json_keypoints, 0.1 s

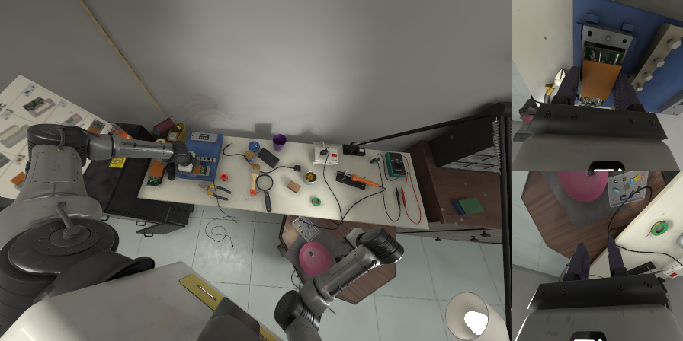R 384 -277 169, 0 0 -100, 34 94 0, 30. L 324 479 65, -1 0 -100, 89 45 -1, 56. Base. Head 32 68. Camera 208 30 866, 32 20 -93, 53 -85 0
{"right": {"points": [384.3, -276.7, 288.7, 375.3, -300.3, 168.8, 392.7, -253.1, 168.7]}, "left": {"points": [324.5, 479.2, 185.5, 357.7, 496.6, 65.3, 289.6, 462.2, 65.7]}, "base": [0.0, 0.0, 0.000], "head": [0.559, 1.186]}

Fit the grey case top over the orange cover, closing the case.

{"right": {"points": [384.2, -276.5, 288.6, 375.2, -300.2, 168.7, 392.6, -252.9, 168.6]}, "left": {"points": [325.2, 479.5, 193.8, 358.5, 497.0, 73.6, 290.4, 462.7, 73.9]}, "head": [0.556, 1.185]}
